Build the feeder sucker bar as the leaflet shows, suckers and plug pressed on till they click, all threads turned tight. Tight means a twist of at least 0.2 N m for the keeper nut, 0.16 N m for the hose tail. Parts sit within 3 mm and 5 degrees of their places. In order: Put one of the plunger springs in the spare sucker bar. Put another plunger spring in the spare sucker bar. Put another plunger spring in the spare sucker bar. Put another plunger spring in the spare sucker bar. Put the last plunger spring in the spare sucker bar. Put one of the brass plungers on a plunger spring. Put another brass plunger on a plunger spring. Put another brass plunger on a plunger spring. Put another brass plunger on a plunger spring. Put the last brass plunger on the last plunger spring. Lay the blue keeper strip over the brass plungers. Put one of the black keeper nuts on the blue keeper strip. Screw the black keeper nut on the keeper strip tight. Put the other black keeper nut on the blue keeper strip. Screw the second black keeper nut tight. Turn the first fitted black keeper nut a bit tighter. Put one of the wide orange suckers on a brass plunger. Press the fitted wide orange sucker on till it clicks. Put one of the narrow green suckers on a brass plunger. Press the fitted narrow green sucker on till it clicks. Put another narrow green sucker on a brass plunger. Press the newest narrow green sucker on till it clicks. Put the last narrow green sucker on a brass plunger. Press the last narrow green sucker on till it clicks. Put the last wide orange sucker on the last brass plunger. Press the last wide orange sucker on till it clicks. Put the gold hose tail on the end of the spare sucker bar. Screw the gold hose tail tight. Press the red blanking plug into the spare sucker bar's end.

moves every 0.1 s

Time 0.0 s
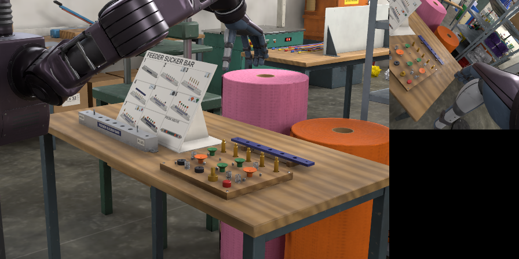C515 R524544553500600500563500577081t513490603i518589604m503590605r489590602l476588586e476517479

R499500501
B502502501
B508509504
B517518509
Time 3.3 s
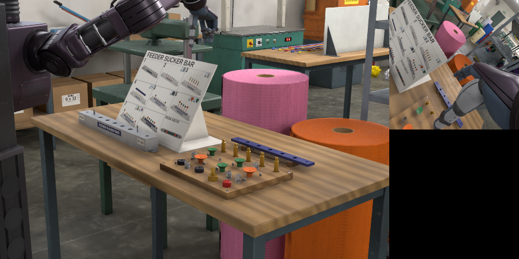C515 R504545651500600500548500588081t513490603i520589604m505590605r491533561l482532558e470517570

Rl500501493
R498503500t500508501i500490501m500492500r500501497
R497512497500501500500t500512501i500485501m500488500
R496523492500502500500t500514501i500487501m500488500l500500499
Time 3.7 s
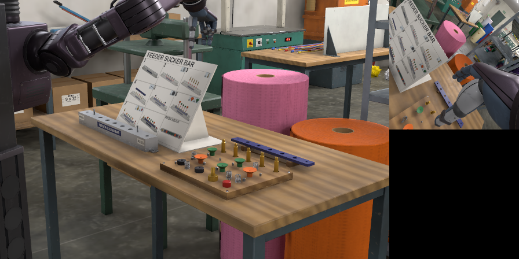C515 R503547650500600500548500588072t513496604i520580606m505583605r492534557l482533551e470518569

R495536487500505500500t500512500i500489500m500488500r500500499
R493545483500508500500t500512500i500489500m500488500
R492549481500510500500t500513500i500490500m500488500
R492550481500512500500t500512500i500489500m500488500
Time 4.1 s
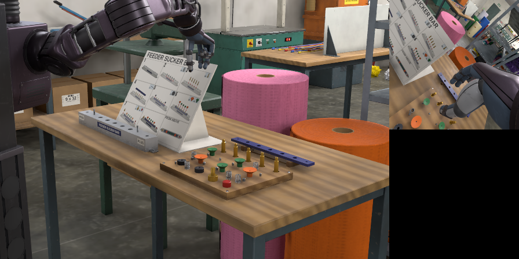C515 R501563644500600500556500583043t513511605i520566606m505568605r492534556l482533550e464519562

R493551482499513500500t500510500i500494500m500489500
R492552482499513500500t500503500i500494500m500495500
R492552482499512500500t500503500m500496500
R492551481500512500500t500505499i500495499m500497499
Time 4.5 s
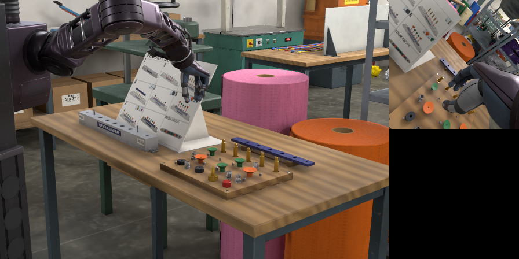C515 R498584636500600500570500571027t513519605i520558606m505559605r492534556l482533550e461518559

R493550482500512500500t500501500i500499500m500499500
R493551482500511499500t500501500
R493551483499509499500
R494548485499506500500
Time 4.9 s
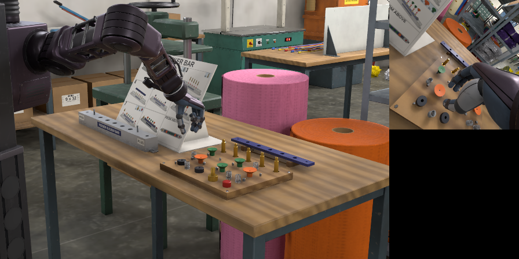C515 R496605628500600501580500560023t513521604i520557606m505557605r492534556l482533550e463527557

R496538490499503500500
R497527494
R499514498
R499504500
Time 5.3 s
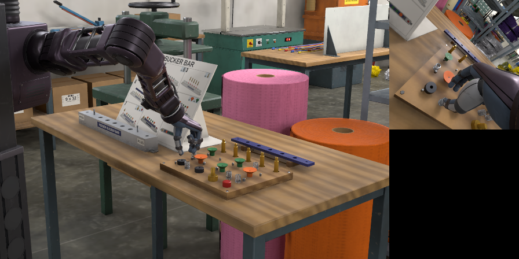C515 R495617625500600500581500558023t513522605i520557606m505557605r492534556l482533550e465534557

hold
hold
R500501498
R500503495
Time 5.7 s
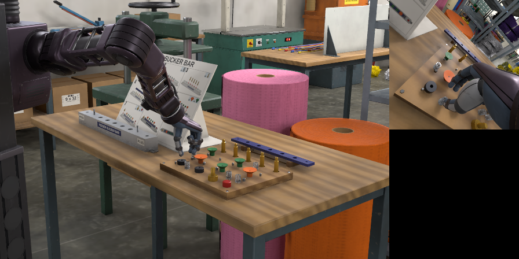C515 R495617625500600500581500558023t513522605i520557606m505557605r492534556l482533550e465534557

R500506495
R499509496
R499512499
R500512500
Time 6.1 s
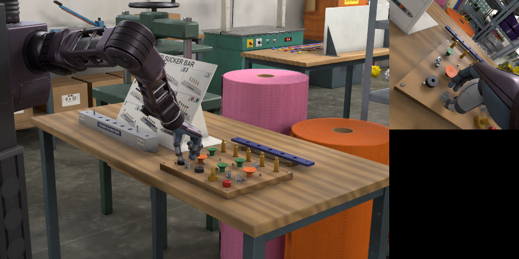C515 R495621623500600500581500558023t513522605i520557606m505557605r492534556l482533550e465535557

R500511501
R499509501
hold
hold
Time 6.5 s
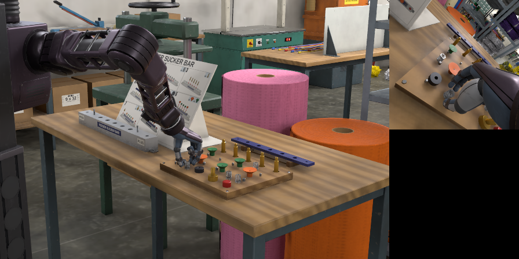C515 R495624623500600500581500558023t513522605i520557606m505557605r492534556l482533550e467537558

hold
Rt500505500i500494500m500495500
hold
Rt500505500i500493500m500495500
Rt500505500i500493500m500494500
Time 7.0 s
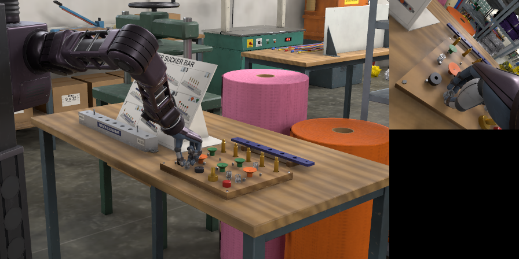C515 R495624623500600500581500558012t513526605i520550606m505552605r492534556l482533550e467537558

Rt500504500i500493500m500495500
Rt500500499i500497499m500494500
Rt500503499i500496498m500499499
Rt501509497i499495498m500498498r500500498l501500499
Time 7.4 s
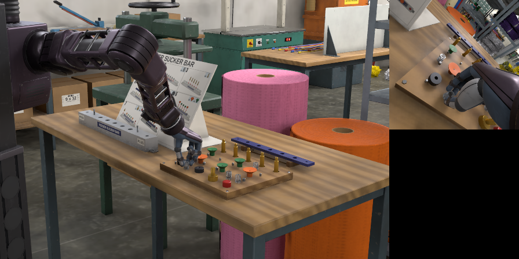C515 R495624623500600500581500558009t512526605i520547605m505549606r492534556l482533550e467537558

Rt501511497l501500498
Rm500497499r500500497
Rl501500498
Rt501508498r500500498l500500498
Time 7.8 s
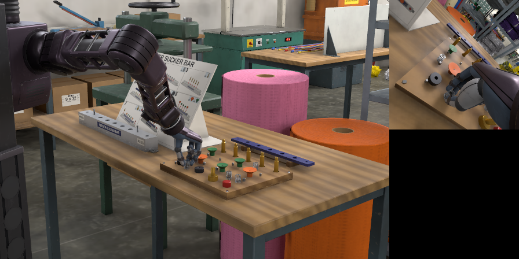C515 R495624623500600500581500558008t513528604i520547606m506550606r492534553l483533548e467537558

Rm499496498r500500498l500500498
hold
Rr500500498l500501498
hold
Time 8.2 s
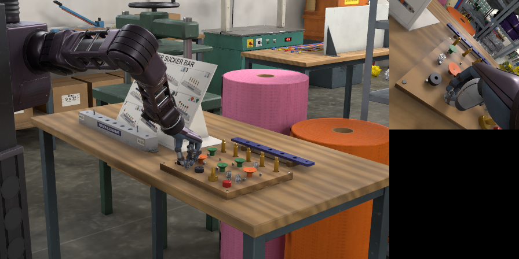C515 R495624623500600500581500558007t513528604i520547606m505549605r492534550l482533545e467537558

hold
Rr500501498l500501499
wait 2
R499489502
R499477506
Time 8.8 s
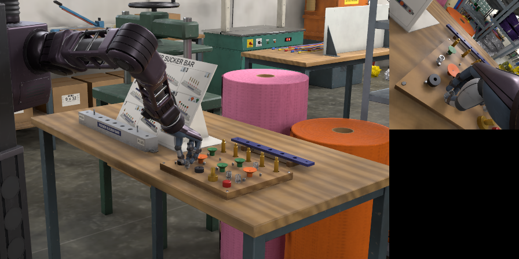C515 R495621623500600500581500558007t513528604i520547606m505549605r492535549l482534544e466537557

R499469520499499500500e501490503
R498470536499497501500e512499511
R496480549498496502500
R493491554498496502500
